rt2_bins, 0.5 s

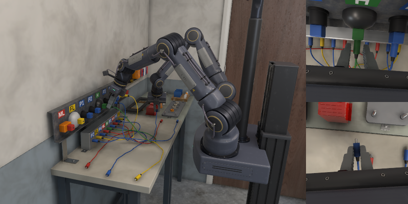R 453 -325 69, 7 -40 -91, -98 -17 0, 13. L 620 3 174, 41 0 -91, 0 -100 0, 24. Base. Camera 81 1189 571, 24 -93 -28, -96 -26 3

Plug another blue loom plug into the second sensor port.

0 141 146 180 129 128 200 255 102 146 150 128 128 142 199 128 128 128
